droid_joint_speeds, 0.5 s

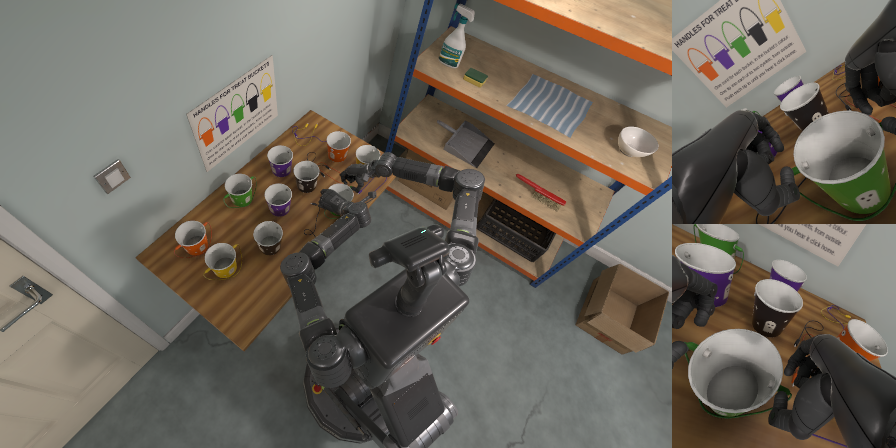R joints 82 59 -95 86 87 -36 19, 567 -301 884, -3 24 -97, 98 20 2, 12, tips 17 28 106, 18 66 108, 6 44 74, -10 41 66, -21 40 59. L joints 68 -14 -87 68 5 -88 97, 542 -177 899, 39 -4 -92, -91 -20 -37, 11, tips 18 -28 106, 17 -66 108, 6 -44 74, -10 -41 66, -21 -40 59. Torso joints 299. Base. Camera -107 375 2143, 38 -36 -85, -60 -80 7

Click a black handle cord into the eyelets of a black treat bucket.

[0.19, 0.04, -0.03, 0.14, -0.02, -0.15, 0.10, 0.87, 0.000, 0.000, 0.000, 0.000, 0.000, 0.000, 0.000, 0.000, 0.000, 0.000, 0.000, 0.000, 0.000, 0.000, 0.000, 0.17, 0.66, 0.04, 0.87, 0.32, 0.12, -0.35, 0.89, 0.000, 0.000, 0.000, 0.000, 0.000, 0.000, 0.000, 0.000, 0.000, 0.000, 0.000, 0.000, 0.000, 0.000, 0.000, 0.001, 0.000, 0.000, 0.000]
